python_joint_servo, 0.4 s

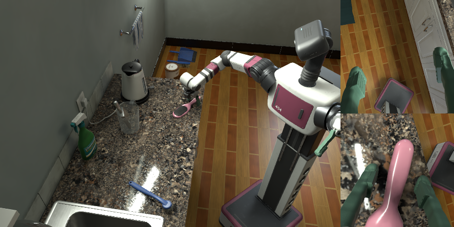R joints -24 70 101 65 -90 -8, 174 -562 18, -32 -7 -95, -21 98 0, 56. L joints 40 135 124 -60 80 84, 295 296 450, 53 20 -83, 67 -70 26, 100. Torso joints 866. Camera 1074 492 1243, -41 -59 -69, -82 58 -1
right.servo_j([-0.423, 1.223, 1.768, 1.133, -1.566, -0.133])
right.gripper.move(0.056)
left.servo_j([0.699, 2.354, 2.170, -1.041, 1.401, 1.458])
left.gripper.move(0.100)
torso.move(0.866)

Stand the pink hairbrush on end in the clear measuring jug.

right.servo_j([-0.421, 1.218, 1.766, 1.128, -1.568, -0.135])
right.gripper.move(0.047)
left.servo_j([0.696, 2.359, 2.170, -1.038, 1.397, 1.456])
